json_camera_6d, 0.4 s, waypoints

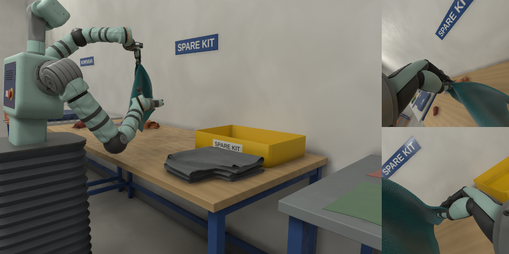R -190 -130 1502, -25 -4 97, 97 -4 25, 0, tips 14 32 106, 18 45 106, 3 41 105. L -283 -347 1501, 6 83 56, -12 56 -82, 0, tips 13 -36 104, 18 -41 105, 4 -40 106. Base. Camera 349, 0 -99 -16
{"right": {"position": [-0.190, -0.130, 1.502], "rotation": [-0.030, -0.999, -0.044, 0.967, -0.040, 0.251], "gripper": 0.000, "thumb": [0.014, 0.032, 0.106], "index": [0.018, 0.045, 0.106], "middle": [0.003, 0.041, 0.105]}, "left": {"position": [-0.283, -0.347, 1.501], "rotation": [0.990, 0.017, -0.137, -0.123, 0.561, -0.819], "gripper": 0.000, "thumb": [0.013, -0.036, 0.104], "index": [0.018, -0.041, 0.105], "middle": [0.004, -0.040, 0.106]}, "base": [0.000, 0.000, 0.000]}

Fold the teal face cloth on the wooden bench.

{"right": {"position": [-0.190, -0.131, 1.500], "rotation": [-0.039, -0.999, -0.031, 0.966, -0.046, 0.254], "gripper": 0.000, "thumb": [0.016, 0.066, 0.088], "index": [0.015, 0.022, 0.094], "middle": [0.004, 0.033, 0.100]}, "left": {"position": [-0.283, -0.346, 1.501], "rotation": [0.990, 0.017, -0.141, -0.127, 0.557, -0.821], "gripper": 0.000, "thumb": [0.017, -0.064, 0.089], "index": [0.015, -0.023, 0.096], "middle": [0.004, -0.029, 0.099]}, "base": [0.000, 0.000, 0.000]}
